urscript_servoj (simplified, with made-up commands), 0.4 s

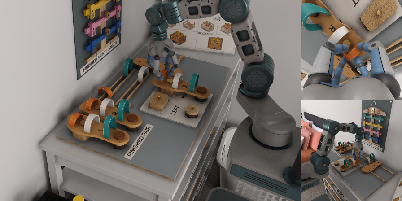R joints 46 -56 22 93 16 74 -9, 541 -95 99, -14 -10 -99, 99 7 -15, 34, tips 0 -27 157, 35 0 160, 0 26 157, -35 0 160. Torso joints 502. Base. Camera 36 1078 876, 34 -73 -59, -88 -47 6
servoj([0.8015, -0.9770, 0.3828, 1.6195, 0.2713, 1.2842, -0.1556])
rq_move(201)
set_thumb([0.000, -0.027, 0.157])
set_index([0.035, 0.000, 0.160])
set_middle([0.000, 0.026, 0.157])
set_ring([-0.035, 0.000, 0.160])
set_torso([0.502])
set_base([0.000, 0.000, 0.0000])

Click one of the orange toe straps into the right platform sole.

servoj([0.8059, -0.9791, 0.3833, 1.6266, 0.2553, 1.2747, -0.1420])
rq_move(202)
set_index([0.025, 0.000, 0.157])
set_ring([-0.025, 0.000, 0.157])
set_base([0.000, 0.000, 0.0004])
